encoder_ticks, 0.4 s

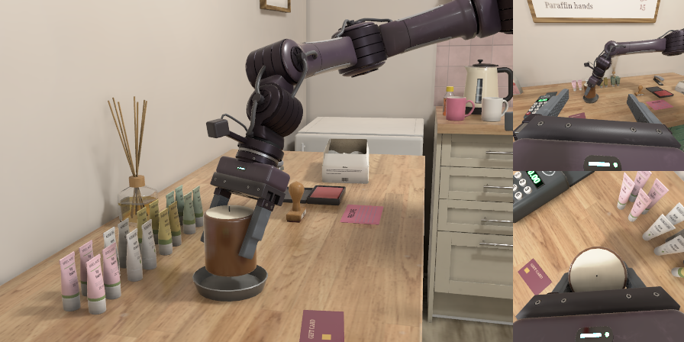R joints 70 34 -73 65 -57 -22 -87, 701 -194 72, 47 12 -87, 26 -97 0, 75. L joints -11 9 16 135 -69 -7 -149, 435 72 257, 57 -82 -8, -82 -56 -12, 110. Torso joints 829. Camera 1051 531 361, -47 -85 -22, -87 49 -2
2845,2436,1214,2793,1399,1803,1062,75,1921,2154,2227,3583,1260,1968,354,110,829

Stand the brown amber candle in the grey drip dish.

2842,2437,1212,2792,1405,1803,1060,60,1921,2154,2227,3583,1260,1968,354,110,829
